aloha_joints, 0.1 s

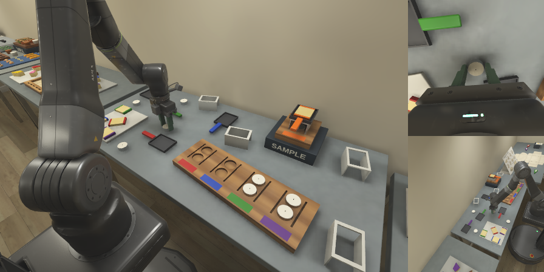R joints -32 42 98 0 40 39, 473 183 21, 0 0 -100, -11 -99 0, 42. Torso joints 500. Base. Camera 26 -385 512, 60 50 -62, 60 -80 -5
[-0.561, 0.737, 1.703, -0.001, 0.703, 0.672, 0.38, 0.500, 0.000, 0.000, 0.000]

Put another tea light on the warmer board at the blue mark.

[-0.560, 0.737, 1.703, -0.001, 0.702, 0.672, 0.31, 0.500, 0.000, 0.000, 0.000]
